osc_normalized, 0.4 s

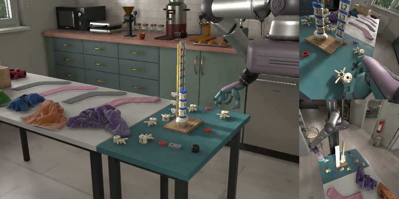R 311 -286 35, -4 33 -94, 100 4 -3, 27, tips 16 17 106, 17 76 107, 6 43 75, -10 40 66, -21 39 59. Base. Camera -64 1127 561, 45 -83 -32, -88 -47 -1

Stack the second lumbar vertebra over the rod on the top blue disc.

[0.012, 0.008, -0.046, 0.000, 0.001, -0.007, 0.44, 0.000, 0.000, 0.000, 0.000, 0.000, 0.000, 0.000, 0.000, 0.000, 0.000, 0.000, 0.000, 0.000, 0.000, 0.000, 0.000, 0.000, 0.000]
